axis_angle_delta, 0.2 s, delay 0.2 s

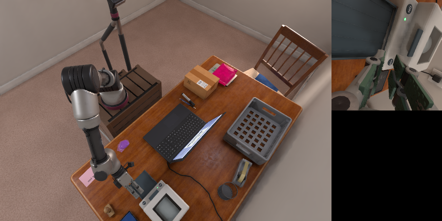R 807 -369 118, 69 2 -72, 72 1 70, 18. Camera 998 -352 1118, -36 37 -86, 72 69 0

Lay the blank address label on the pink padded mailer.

position: -7.4 3.8 -0.3; rotation: 0.08 -0.98 0.21 12.0; gripper: 3.7
